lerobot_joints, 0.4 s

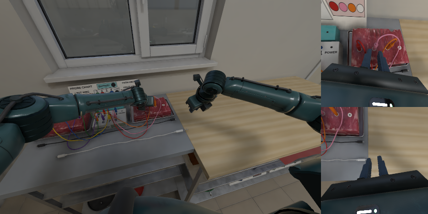R joints 74 63 -73 117 61 -83 40, 493 -283 154, 45 -7 -89, 20 -97 17, 19. L joints 89 1 -108 65 54 -49 69, 651 -67 105, 67 -18 -72, -26 -96 0, 19. Torso joints 376. Base. Head -14 39. Camera 112 -21 515, 75 -19 -63, -25 -97 0
{"right_j1.pos": 73.6, "right_j2.pos": 62.8, "right_j3.pos": -72.8, "right_j4.pos": 117.2, "right_j5.pos": 61.0, "right_j6.pos": -82.6, "right_j7.pos": 39.7, "right_grip.pos": 17, "left_j1.pos": 88.7, "left_j2.pos": 1.4, "left_j3.pos": -107.6, "left_j4.pos": 64.6, "left_j5.pos": 53.7, "left_j6.pos": -48.9, "left_j7.pos": 69.0, "left_grip.pos": 17, "t1.pos": 375.9, "forward.pos": 0.0, "left.pos": 0.0, "turn_left.pos": 0.0, "pan.pos": -14.3, "tilt.pos": 38.9}

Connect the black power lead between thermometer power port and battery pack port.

{"right_j1.pos": 80.1, "right_j2.pos": 44.8, "right_j3.pos": -81.5, "right_j4.pos": 103.2, "right_j5.pos": 62.0, "right_j6.pos": -95.9, "right_j7.pos": 20.1, "right_grip.pos": 17, "left_j1.pos": 97.8, "left_j2.pos": 12.3, "left_j3.pos": -109.4, "left_j4.pos": 79.4, "left_j5.pos": 67.8, "left_j6.pos": -57.1, "left_j7.pos": 53.1, "left_grip.pos": 17, "t1.pos": 374.7, "forward.pos": 0.0, "left.pos": 0.0, "turn_left.pos": 0.0, "pan.pos": -14.2, "tilt.pos": 38.9}
